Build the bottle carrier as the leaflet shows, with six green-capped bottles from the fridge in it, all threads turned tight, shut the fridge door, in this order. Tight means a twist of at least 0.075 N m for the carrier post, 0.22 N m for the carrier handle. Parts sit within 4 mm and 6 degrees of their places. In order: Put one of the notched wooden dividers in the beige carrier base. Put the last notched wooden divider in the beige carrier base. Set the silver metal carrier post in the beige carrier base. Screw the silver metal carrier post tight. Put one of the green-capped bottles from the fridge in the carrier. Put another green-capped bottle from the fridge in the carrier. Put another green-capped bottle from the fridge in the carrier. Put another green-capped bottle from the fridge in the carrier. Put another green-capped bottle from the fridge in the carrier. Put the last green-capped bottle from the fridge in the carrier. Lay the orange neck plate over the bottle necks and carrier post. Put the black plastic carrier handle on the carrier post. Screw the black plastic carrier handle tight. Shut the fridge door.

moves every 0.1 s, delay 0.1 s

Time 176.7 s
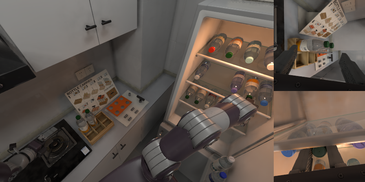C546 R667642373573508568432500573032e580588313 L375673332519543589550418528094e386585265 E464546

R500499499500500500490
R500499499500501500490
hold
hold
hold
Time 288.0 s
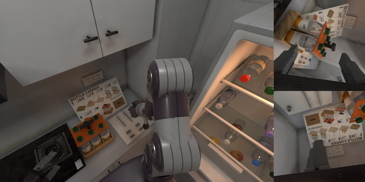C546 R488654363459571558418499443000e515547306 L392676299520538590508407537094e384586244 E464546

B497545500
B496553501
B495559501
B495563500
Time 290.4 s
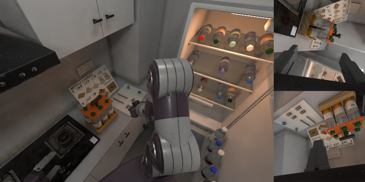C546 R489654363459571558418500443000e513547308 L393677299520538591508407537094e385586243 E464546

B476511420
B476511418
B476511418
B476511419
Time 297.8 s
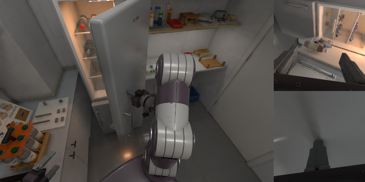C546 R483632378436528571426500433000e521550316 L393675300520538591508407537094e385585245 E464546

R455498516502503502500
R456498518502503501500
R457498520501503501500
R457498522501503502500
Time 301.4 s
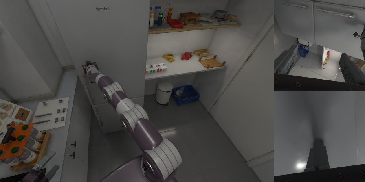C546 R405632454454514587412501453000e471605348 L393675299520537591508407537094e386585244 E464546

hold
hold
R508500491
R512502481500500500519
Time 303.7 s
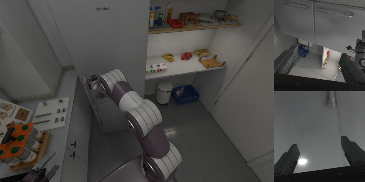C546 R420637422454514588412500453094e477577334 L393675299520537591508407537094e386585244 E464546

done
